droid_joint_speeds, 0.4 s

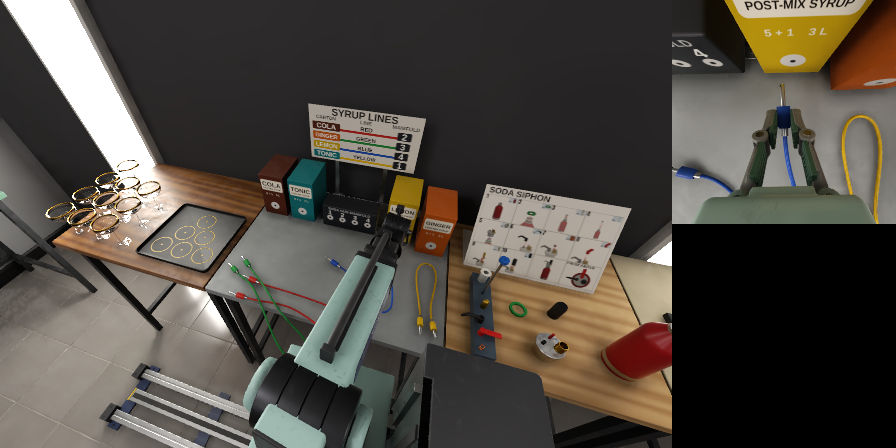R joints 98 81 20 32 6 -51 -11, -17 -619 82, 1 -52 -86, -100 -1 -1, 17. Torso joints 714. Base. Head -73 45. Camera -21 92 857, 21 -68 -71, -96 -29 0

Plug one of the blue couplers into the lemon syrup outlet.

[0.00, -0.06, 0.020, 0.020, -0.01, 0.06, 0.03, 1.00, 0.000, 0.000, 0.000, 0.000, 0.00, 0.00]
